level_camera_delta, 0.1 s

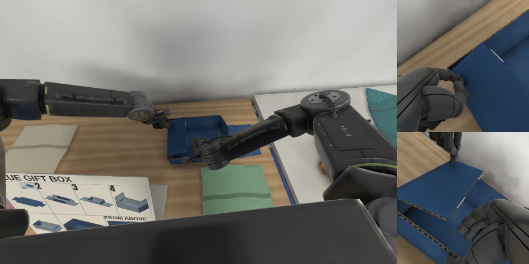R -11 563 257, -17 98 -7, -16 4 99, 34, tips 13 17 104, 18 64 105, 3 64 106, -10 64 102, -23 66 92. L -135 532 337, 23 90 -36, 5 -38 -92, 0, tips 27 -66 79, 24 -93 102, 5 -34 54, -8 -31 49, -19 -31 46. Base. Head -6 57. Camera 647, 0 84 54, 100 0 0

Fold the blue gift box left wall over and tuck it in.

R498476501500500500502t500499500i500500501m500500500r500500500l500500500 L496501500492503494500t500500501i498503501m500500500r500500500l500500500 B500500500
